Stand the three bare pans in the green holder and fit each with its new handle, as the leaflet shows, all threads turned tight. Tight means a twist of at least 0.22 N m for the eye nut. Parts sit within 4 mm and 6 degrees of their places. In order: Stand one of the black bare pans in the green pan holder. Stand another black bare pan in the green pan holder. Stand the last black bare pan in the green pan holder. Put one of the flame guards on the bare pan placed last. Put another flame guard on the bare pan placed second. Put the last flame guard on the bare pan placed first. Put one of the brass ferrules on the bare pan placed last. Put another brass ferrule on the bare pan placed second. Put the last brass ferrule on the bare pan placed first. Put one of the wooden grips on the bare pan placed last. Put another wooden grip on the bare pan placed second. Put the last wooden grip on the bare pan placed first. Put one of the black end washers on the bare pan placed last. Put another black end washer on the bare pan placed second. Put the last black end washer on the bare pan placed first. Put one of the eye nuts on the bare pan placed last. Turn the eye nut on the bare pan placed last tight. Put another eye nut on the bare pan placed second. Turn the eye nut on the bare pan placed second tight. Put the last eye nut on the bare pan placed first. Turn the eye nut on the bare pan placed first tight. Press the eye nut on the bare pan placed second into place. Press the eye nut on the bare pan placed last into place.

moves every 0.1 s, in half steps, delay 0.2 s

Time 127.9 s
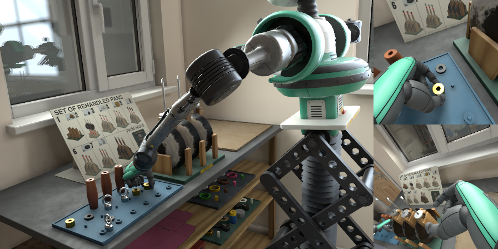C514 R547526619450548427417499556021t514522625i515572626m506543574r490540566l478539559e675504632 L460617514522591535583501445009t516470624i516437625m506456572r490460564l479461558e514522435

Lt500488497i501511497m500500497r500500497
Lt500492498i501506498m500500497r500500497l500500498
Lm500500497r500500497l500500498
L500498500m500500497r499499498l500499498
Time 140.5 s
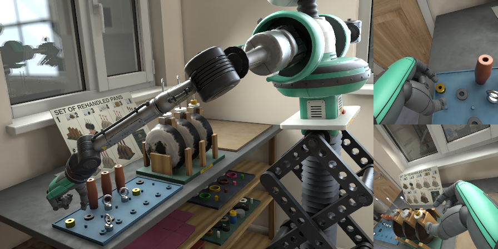C514 R547526619450548427417500556021t514522625i515572626m506543574r490540566l478539559e675504632 L419605459505595532598501481021t515478624i515427626m506457574r490460566l479461560e513520435

hold
Le503508498
L501500502
Le507514496
L498498501
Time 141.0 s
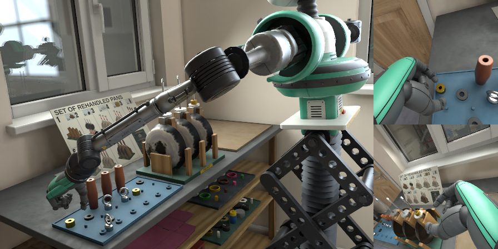C514 R547526619450548427417499556021t514522625i515572626m506543574r490540566l478539559e675504632 L419604460505595532598501481021t515478624i515427626m506457574r490460566l479461560e514521435

Le509516496
hold
Le508518497
L498496504e508520497
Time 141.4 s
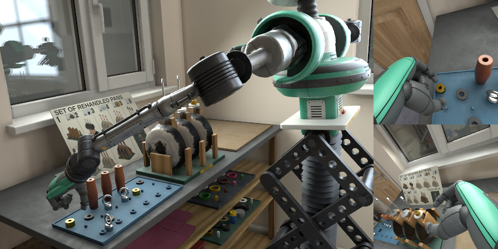C514 R547526619450548427417499556021t514522625i515572626m506543574r490540566l478539559e675504632 L418604460505595532598501481021t515478624i515427626m506457574r490460566l479461560e515523434

Le512524497
Le509524499
Le512526500
Le513530501
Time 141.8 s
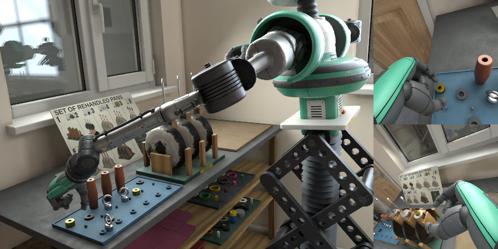C514 R547526619450548427417500556021t514522625i515572626m506543574r490540566l478539559e675504632 L419605460505595531598501481021t515478624i515427626m506457574r490460566l479461560e517527433

Le509534503
L498498501e512538507
Le514542510
L501500502e511546514
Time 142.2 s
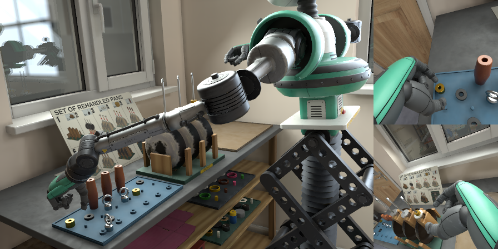C514 R547526619450548427417499556021t514522625i515572626m506543574r490540566l478539559e675504632 L419605459505595532598501481021t515478624i515427626m506457574r490460566l479461560e519533433

Le510548520
Le506550524
Le504548528
Le501548535
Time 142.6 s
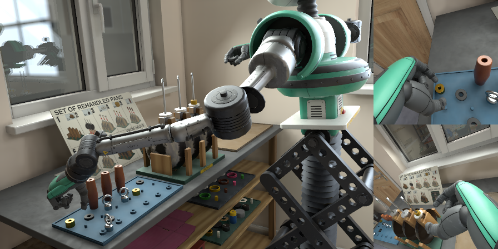C514 R547526619450548427417499556021t514522625i515572626m506543574r490540566l478539559e675504632 L419605459505595532598501481021t515478624i515427626m506457574r490460566l479461560e522543436

Le500546540
Le496542545
Le495530537
hold
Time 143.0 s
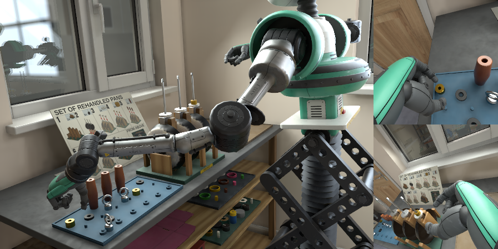C514 R547526619450548427417499556021t514522625i515572626m506543574r490540566l478539559e675504632 L419605459505595532598501482021t515478624i515427626m506457574r490460566l479461560e523553443

hold
hold
L487516502
L474536500
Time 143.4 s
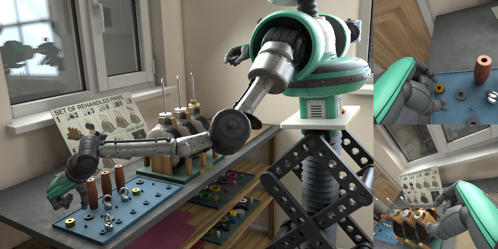C514 R547526619450548427417500556021t514522625i515572626m506543574r490540566l478539559e675504632 L419605459505595532598501482021t515478624i515427626m506457574r490460566l479461560e523557448

L472550501499500498500
L477552501
L488540500498500501500
L497522499
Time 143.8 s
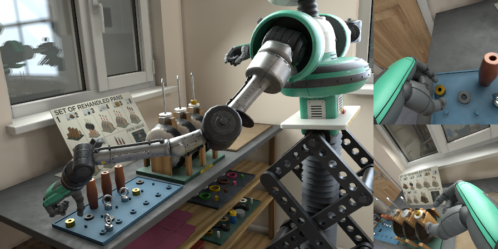C514 R547526619450548427417499556021t514522625i515572626m506543574r490540566l478539559e675504632 L415611460506595532598500481021t515478624i515427626m506457574r490460566l479461560e517554453

L500508500
hold
hold
Lt500498500i500504500
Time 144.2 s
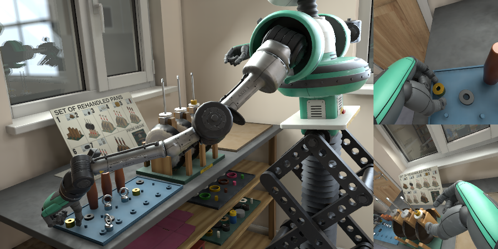C514 R547526619450548427417499556021t514522625i515572626m506543574r490540566l478539559e675504632 L413617460505595531598501481021t515478624i515427626m506457574r490460566l479461560e513553456

Lt500492500i500509500
Lt500488500i500513500
Lt500488500i500507500
Lt500498500
